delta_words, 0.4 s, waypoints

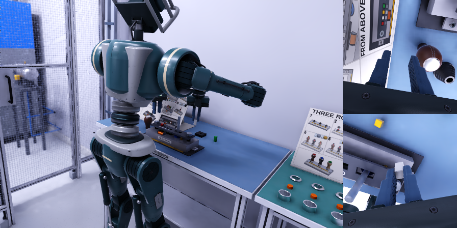R 159 394 1189, 0 100 1, 100 0 -7, 13. L -55 439 1411, -1 100 0, -69 -1 -72, 30. Base. Camera 540, 2 30 95, 100 -8 0

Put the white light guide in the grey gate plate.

R left 88 up 21 away 27 ccw 31 close 12 L left 3 down 2 away 12 tipaway 0
